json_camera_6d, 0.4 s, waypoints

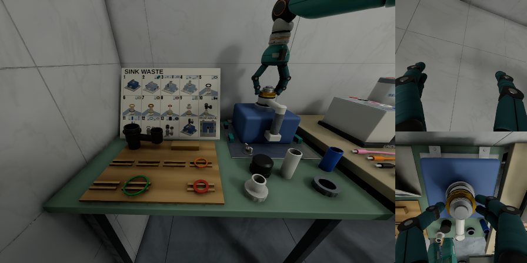R 269 -157 503, 3 88 47, 100 -4 2, 57, tips 0 -39 145, 12 34 147, -12 35 147. L -145 -601 -193, -77 -22 60, 20 81 55, 126, tips 0 75 145, 12 -74 147, -12 -74 147. Base. Head -27 29. Camera 281, 0 -88 -48
{"right": {"position": [0.269, -0.157, 0.503], "rotation": [-0.040, -0.471, 0.881, 0.999, -0.043, 0.022], "gripper": 0.057, "thumb": [0.000, -0.039, 0.145], "index": [0.012, 0.034, 0.147], "middle": [-0.012, 0.035, 0.147]}, "left": {"position": [-0.145, -0.601, -0.193], "rotation": [0.605, -0.547, 0.579, 0.202, 0.808, 0.553], "gripper": 0.126, "thumb": [0.000, 0.075, 0.145], "index": [0.012, -0.074, 0.147], "middle": [-0.012, -0.074, 0.147]}, "base": [0.000, 0.000, 0.000], "head": [-0.474, 0.498]}

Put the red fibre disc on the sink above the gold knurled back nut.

{"right": {"position": [0.269, -0.158, 0.503], "rotation": [-0.039, -0.471, 0.881, 0.999, -0.043, 0.021], "gripper": 0.065, "thumb": [0.000, -0.041, 0.146], "index": [0.012, 0.041, 0.147], "middle": [-0.012, 0.041, 0.147]}, "left": {"position": [-0.145, -0.601, -0.193], "rotation": [0.605, -0.547, 0.579, 0.202, 0.808, 0.553], "gripper": 0.126, "thumb": [0.000, 0.075, 0.145], "index": [0.012, -0.074, 0.147], "middle": [-0.012, -0.074, 0.147]}, "base": [0.000, 0.000, 0.000], "head": [-0.474, 0.498]}
